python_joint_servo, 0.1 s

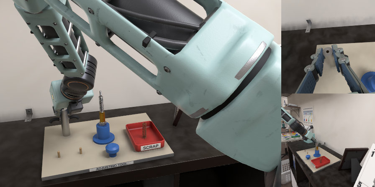R joints -54 53 -43 105 -36 -25 -115, 688 237 105, 74 21 -64, 27 -96 0, 23. Torso joints 321. Camera -97 190 466, 90 -22 -38, -25 -97 -1
arm.servo_j([-0.949, 0.930, -0.757, 1.832, -0.626, -0.436, -2.004])
arm.gripper.move(0.023)
torso.move(0.321)

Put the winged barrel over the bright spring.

arm.servo_j([-0.939, 0.867, -0.745, 1.838, -0.683, -0.399, -1.990])
arm.gripper.move(0.013)
